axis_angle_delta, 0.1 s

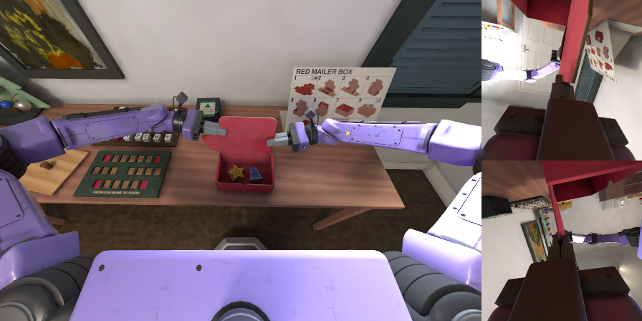R 485 -106 906, -1 97 -23, -100 -1 1, 6. L 495 61 952, -6 -97 -22, 100 -6 0, 2. Base. Head 0 58. Camera 119 0 1362, 53 0 -85, 0 -100 0

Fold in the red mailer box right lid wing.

right position: 0.0 0.0 0.0; rotation: 0.03 0.00 -1.00 0.3; gripper: 0.0
left position: -0.1 0.0 0.0; rotation: 0.38 0.48 -0.79 0.1; gripper: 3.0
base: 0.0 0.0 0.0
head: -0.1 -0.1
